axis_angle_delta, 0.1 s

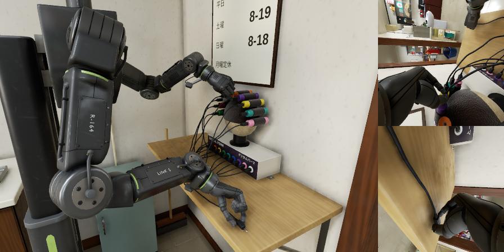R 380 -326 14, -3 -68 -73, 100 -4 0, 10, tips 13 24 104, 13 56 105, 5 37 62, -8 33 55, -18 33 50. L 557 -40 304, 68 0 -73, 0 100 0, 0, tips 14 -31 104, 14 -44 105, 5 -37 57, -8 -35 51, -18 -34 46. Base. Camera 44 -704 444, 43 86 -29, 89 -45 -2

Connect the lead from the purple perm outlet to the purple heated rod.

right position: 0.1 0.0 0.0; rotation: -0.02 1.00 0.06 0.1; gripper: 1.0; thumb: 0.1 0.0 0.0; index: 0.0 0.0 0.0; middle: 0.0 0.0 0.0; little: 0.0 0.0 0.0
left position: 1.1 0.1 0.0; rotation: 0.23 -0.65 0.72 0.3; thumb: 0.0 -0.6 -0.2; index: 0.1 0.5 -0.2; middle: 0.0 0.0 -0.1; ring: 0.0 0.0 -0.1; little: 0.0 0.0 0.0
base: 0.0 0.0 0.0
